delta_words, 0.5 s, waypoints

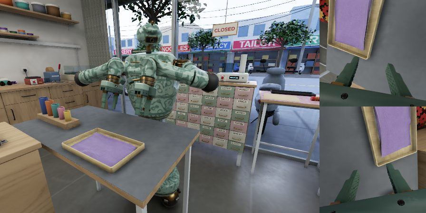R -261 209 728, -18 94 -29, -49 -34 -80, 54. L -79 208 618, -18 94 -28, 48 33 81, 55. Base. Camera 346, 0 28 96, 100 1 0

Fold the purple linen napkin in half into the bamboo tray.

R right 15 up 30 away 25 tipaway 7 tipright 4 open 6 L right 15 up 29 away 25 tipaway 6 tipright 4 open 5 B500500500
